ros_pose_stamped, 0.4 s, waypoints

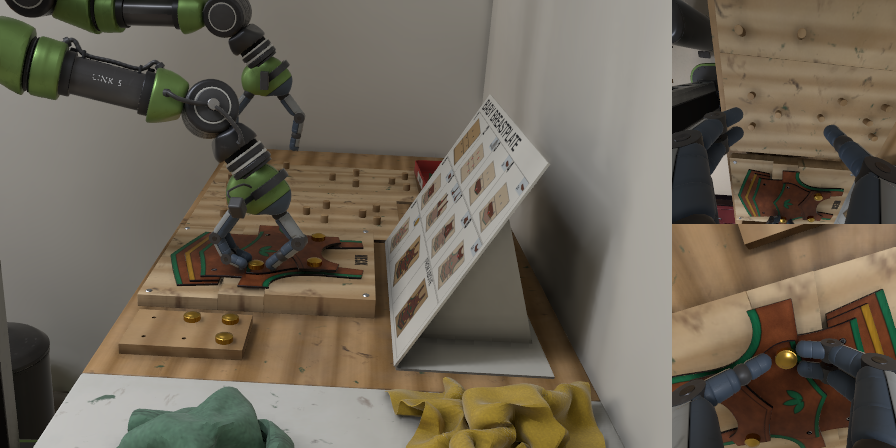R 423 -206 8, 0 0 -100, -97 25 0, 24, tips 0 -21 130, 12 20 130, -12 20 130. L 419 167 104, -1 -1 -100, 100 -8 -1, 89, tips 0 53 145, 12 -52 147, -12 -53 146. Base. Camera 465 -1261 453, 6 94 -33, 100 -5 4
right_pose: {position: {x: 0.4226, y: -0.2058, z: 0.0083}, orientation: {x: 0.612, y: -0.791, z: -0.001, w: 0.001}}
right_gripper: {position: 0.0239}
right_thumb: {thumb_x: 0.0000, thumb_y: -0.0210, thumb_z: 0.1297}
right_index: {index_x: 0.0115, index_y: 0.0200, index_z: 0.1303}
right_middle: {middle_x: -0.0115, middle_y: 0.0201, middle_z: 0.1304}
left_pose: {position: {x: 0.4191, y: 0.1665, z: 0.1036}, orientation: {x: -0.734, y: -0.679, z: 0.005, w: 0.001}}
left_gripper: {position: 0.0888}
left_thumb: {thumb_x: 0.0000, thumb_y: 0.0535, thumb_z: 0.1452}
left_index: {index_x: 0.0115, index_y: -0.0522, index_z: 0.1466}
left_middle: {middle_x: -0.0115, middle_y: -0.0526, middle_z: 0.1465}
base: {forward: 0.0000, left: 0.0000, turn_left: 0.000}

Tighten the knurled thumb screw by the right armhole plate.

right_pose: {position: {x: 0.4206, y: -0.2055, z: 0.0087}, orientation: {x: 0.600, y: -0.800, z: 0.002, w: -0.002}}
right_gripper: {position: 0.0137}
right_thumb: {thumb_x: 0.0000, thumb_y: -0.0160, thumb_z: 0.1297}
right_index: {index_x: 0.0115, index_y: 0.0150, index_z: 0.1303}
right_middle: {middle_x: -0.0115, middle_y: 0.0151, middle_z: 0.1304}
left_pose: {position: {x: 0.4188, y: 0.1667, z: 0.1036}, orientation: {x: -0.734, y: -0.679, z: 0.005, w: 0.001}}
left_gripper: {position: 0.0890}
left_thumb: {thumb_x: 0.0000, thumb_y: 0.0532, thumb_z: 0.1452}
left_index: {index_x: 0.0115, index_y: -0.0529, index_z: 0.1465}
left_middle: {middle_x: -0.0115, middle_y: -0.0523, middle_z: 0.1465}
